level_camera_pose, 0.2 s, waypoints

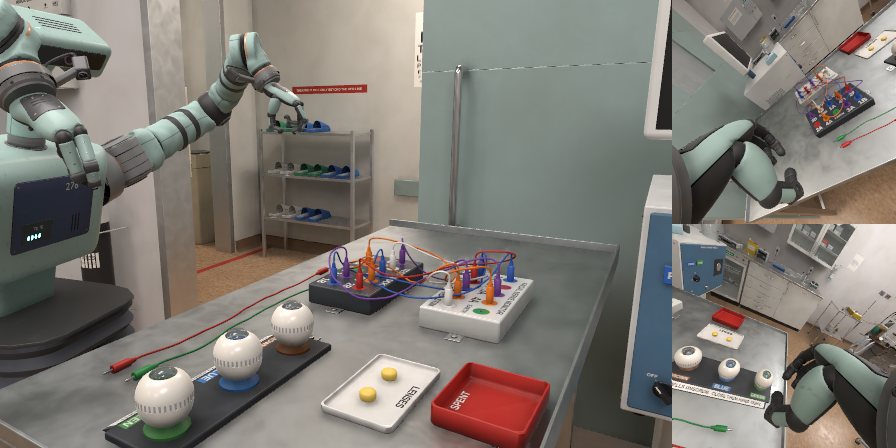R -274 86 582, 22 96 19, 61 1 -79, 11, tips 15 23 91, 15 56 92, 6 36 62. L -105 53 1152, -1 100 0, -96 -1 28, 11, tips 14 -23 91, 14 -56 92, 5 -36 62. Base. Camera 1194, 0 21 98, 100 0 0
R431521395522596519561501421011t500500500i500500500m500500500 L474513538499600500404499528011t500500500i500500500m500500500 B500500500

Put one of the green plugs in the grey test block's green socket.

R433528397511599510565501424011 Lt499501500m500500499
